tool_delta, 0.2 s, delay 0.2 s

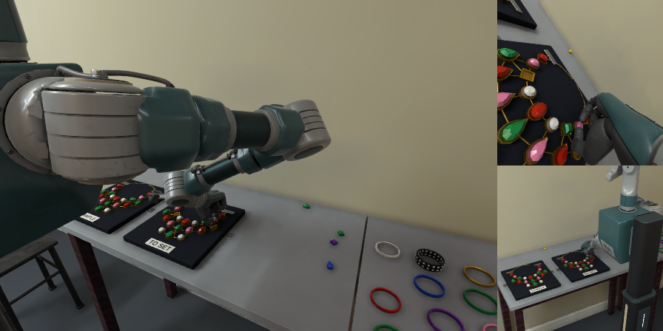R -117 467 667, 26 96 8, 22 -14 97, 5, tips 18 33 106, 18 60 108, 7 45 63, -10 42 56, -22 41 51. Base. Camera 491, -1 39 92, 100 3 0

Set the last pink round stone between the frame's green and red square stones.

R501499502500500500502t500499500i500501500r500500500l500500500 B500500500
